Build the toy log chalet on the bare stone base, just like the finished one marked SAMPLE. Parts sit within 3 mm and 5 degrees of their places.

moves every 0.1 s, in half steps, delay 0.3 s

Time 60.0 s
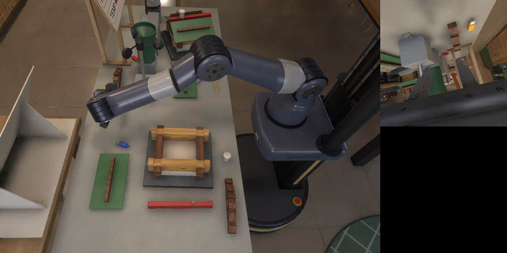C556 R442680412497557582400501496047e519613381

R479528590
R493522582
R504512560
R510506538
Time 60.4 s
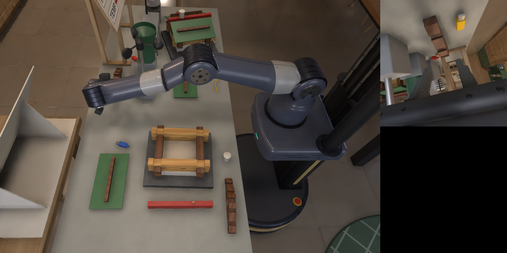C556 R431688432496556583400501495047e513627391

R508502518
hold
hold
hold
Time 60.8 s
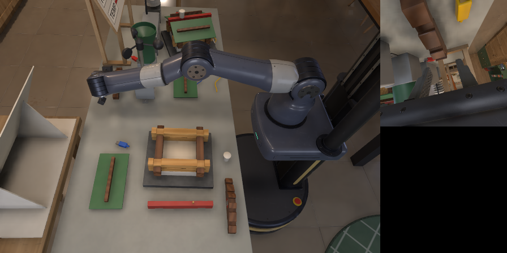C556 R431691445496556583400500495047e513629398

hold
hold
R503498498
hold
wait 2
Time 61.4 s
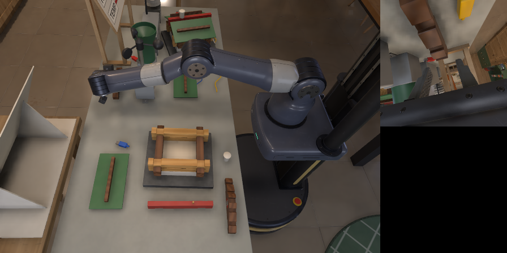C556 R431692446496556583400500495047e513629399

R501514502
R501532502500500500493
R501540502
R501536502
R501528502
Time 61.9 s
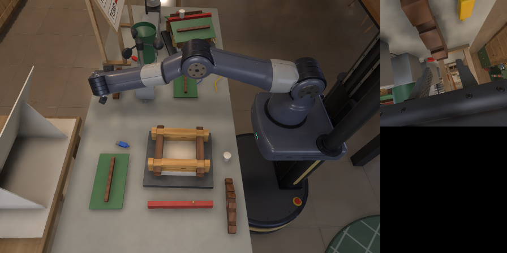C556 R431693446496556583400500495047e513629398

R501520502
R500508500
hold
hold
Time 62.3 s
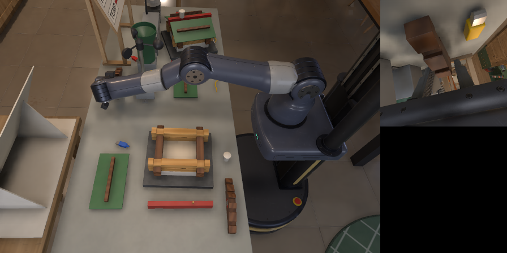C556 R431701446496556583400500495040e512635399

R503498501500498500460
hold
hold
hold
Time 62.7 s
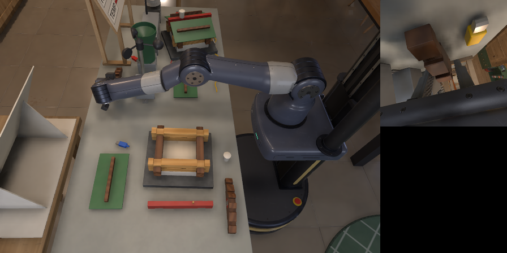C556 R431702446496556583400500495040e512637399

hold
hold
hold
hold
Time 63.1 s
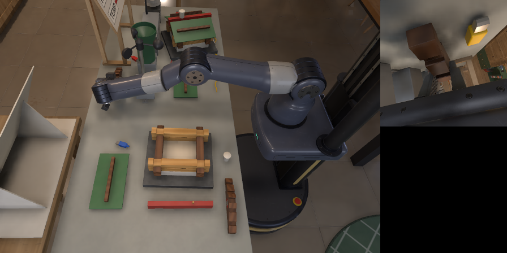C556 R431702446495556583400500494024e512636399

R503478496
R502458487
R503446460500502500500
R505446431
R512450411
R520458409500502500500
R527462405
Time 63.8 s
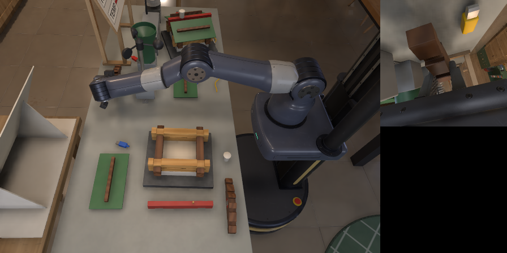C556 R431696444495556583400500494024e512631396

R532466406500504500500
R538468408
R541470410
R547472412500502500500
